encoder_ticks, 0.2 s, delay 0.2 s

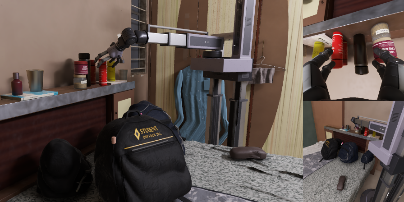R joints -11 135 139 -51 -79 -7, 872 -28 538, 33 -71 -62, 91 40 3, 100, tips 19 -58 147, 18 58 147, -18 58 146, -18 -58 146. Torso joints 829. Camera 1339 1399 583, -48 -86 -18, -88 48 2
1920,135,139,1466,1146,1972,100,19,-58,147,18,58,147,-18,58,146,-18,-58,146,829

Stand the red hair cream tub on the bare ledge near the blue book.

1896,170,174,1436,1162,1973,101,19,-58,146,18,59,147,-18,58,146,-18,-59,146,829
